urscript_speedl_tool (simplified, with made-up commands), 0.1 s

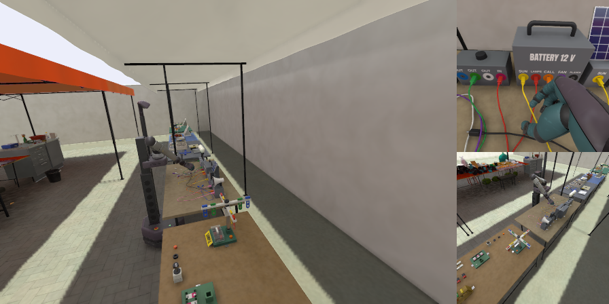R -477 772 2101, 1 83 55, 100 0 -2, 15, tips 15 26 125, 15 68 125, 7 43 74, -10 40 66, -22 39 60. Base. Camera 882, -1 27 96, 100 5 0

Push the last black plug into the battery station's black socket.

speedl(in_tool([0.102, -0.074, 0.165, 0.28, -0.01, -0.43]), a=5)
rq_move(215)
set_thumb([0.000, 0.000, 0.000])
set_index([0.000, 0.000, 0.000])
set_middle([0.000, 0.000, 0.000])
set_ring([0.000, 0.000, 0.000])
set_little([0.000, 0.000, 0.000])
set_base([0.000, 0.000, 0.00])
